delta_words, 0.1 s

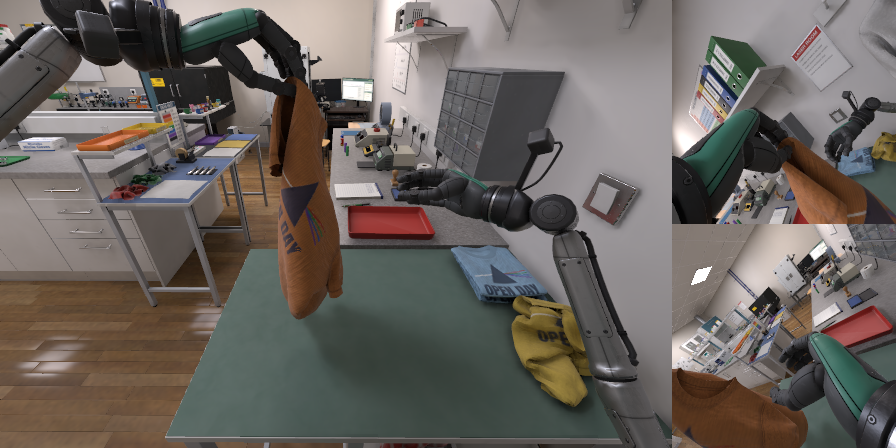R 127 204 460, -97 17 16, 17 1 99, 41, tips 14 19 124, 21 74 125, 4 74 126, -12 75 122, -28 77 109. L -62 36 421, 64 70 31, -67 71 -21, 0, tips 17 -46 121, 20 -60 126, 5 -57 125, -12 -53 121, -28 -55 109. Base. Head 0 30. Camera 1449, 0 52 85, 100 0 0

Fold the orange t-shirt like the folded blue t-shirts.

R left 4 down 7 near 8 ccw 8 tipleft 1 close 1t499500500i500501500m500500500r500500501l500500500 L right 4 up 3 near 11 cw 5t501485492i500515494m500505498r500500500 B500500500
